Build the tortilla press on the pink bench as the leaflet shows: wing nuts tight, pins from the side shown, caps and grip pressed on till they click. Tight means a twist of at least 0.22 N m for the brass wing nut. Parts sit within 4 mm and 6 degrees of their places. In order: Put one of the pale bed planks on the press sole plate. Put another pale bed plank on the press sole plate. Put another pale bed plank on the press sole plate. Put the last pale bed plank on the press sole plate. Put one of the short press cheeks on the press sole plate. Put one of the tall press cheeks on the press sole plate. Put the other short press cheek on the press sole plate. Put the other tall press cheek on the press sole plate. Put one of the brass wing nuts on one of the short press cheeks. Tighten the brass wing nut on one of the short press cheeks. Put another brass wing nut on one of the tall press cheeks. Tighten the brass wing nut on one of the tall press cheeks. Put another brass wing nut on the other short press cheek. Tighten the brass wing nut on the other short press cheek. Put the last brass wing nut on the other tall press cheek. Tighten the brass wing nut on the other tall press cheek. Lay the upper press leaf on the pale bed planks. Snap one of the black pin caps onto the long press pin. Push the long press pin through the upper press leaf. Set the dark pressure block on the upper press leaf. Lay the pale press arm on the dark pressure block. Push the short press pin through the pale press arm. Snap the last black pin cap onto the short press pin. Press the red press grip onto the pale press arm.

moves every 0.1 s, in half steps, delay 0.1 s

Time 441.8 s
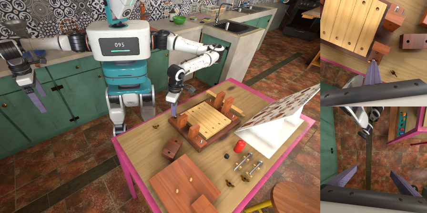C542 R358627398500600500549500413128e312576454 L523652401504600501459503409000e577584450

L485524487497522508500
L485524487499522507500
L485524487499522507500
L485524487498522510500
L485524485498524510500
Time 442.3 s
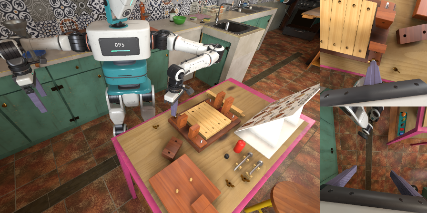C542 R358627398500600500549500413128e312576454 L523652401504600501444503417000e577584450

L485524485497524508500
L485524485497522508500
L485524485497522508500
L482524484497524508500
L482524484497526508500
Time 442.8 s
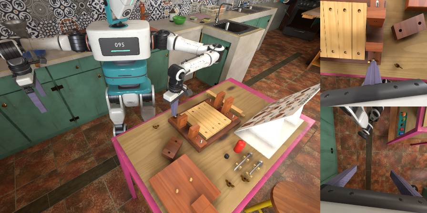C542 R358627398500600500549500413128e312576454 L523652402503600501430503428000e577584450

L482524484497538508500
L481524482498550510500
L481524482498544510500
L478524481497532508500
L478524479497526508500
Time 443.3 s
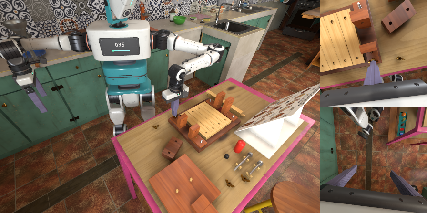C542 R358627398500600500549500413128e312576454 L524652402504600502412504453000e577584450

L476524480498526510500
L476524480496524511500
L476524480496524511500
L486522484497522508500
L486522484497522508500e500500500
